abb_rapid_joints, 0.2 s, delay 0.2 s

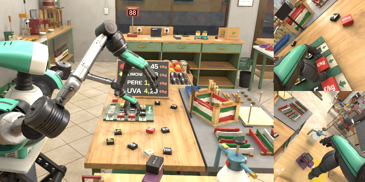R joints 123 35 -66 83 -101 107 -136, 516 -153 461, 0 0 -100, 100 0 0, 96, tips 15 -12 123, 21 106 124, 4 106 125, -13 107 122, -28 104 102. L joints 70 94 -79 94 91 -36 0, 478 524 36, 1 -1 -100, -100 0 -1, 51, tips 15 -14 124, 24 -80 125, 7 -80 126, -10 -41 61, -22 -40 55. Torso joints 249. Base. Camera 524 -1048 775, -1 94 -35, 100 2 2
T_ROB_R: MoveAbsJ [122.8,35.5,-65.7,83.4,-101.3,106.5,-135.7], vmax, fine, tool0;
T_ROB_R: g_MoveTo 96.0;
T_ROB_R: Set_thumb [14.9,-12.0,123.1];
T_ROB_R: Set_index [21.1,105.6,124.2];
T_ROB_R: Set_middle [3.9,106.3,125.3];
T_ROB_R: Set_ring [-12.5,106.7,121.6];
T_ROB_R: Set_little [-28.2,104.4,102.2];
T_ROB_L: MoveAbsJ [69.9,94.0,-78.7,94.5,90.9,-36.5,0.3], vmax, fine, tool0;
T_ROB_L: g_MoveTo 51.2;
T_ROB_L: Set_thumb [15.1,-13.8,124.3];
T_ROB_L: Set_index [24.0,-79.8,125.3];
T_ROB_L: Set_middle [6.6,-80.1,125.6];
T_ROB_L: Set_ring [-9.8,-41.2,60.6];
T_ROB_L: Set_little [-22.0,-40.1,55.3];
Set_torso [248.9];
Set_base [0.0,0.0,0.0];

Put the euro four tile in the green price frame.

T_ROB_L: MoveAbsJ [72.7,96.0,-75.0,95.8,100.9,-43.8,-14.5], vmax, fine, tool0;
T_ROB_L: g_MoveTo 52.6;
T_ROB_L: Set_thumb [15.2,-13.5,124.3];
T_ROB_L: Set_index [24.0,-80.8,125.3];
T_ROB_L: Set_middle [6.6,-81.1,125.6];
T_ROB_L: Set_ring [-9.8,-39.2,64.6];
T_ROB_L: Set_little [-21.5,-39.1,59.5];
Set_base [0.2,-0.2,0.0];
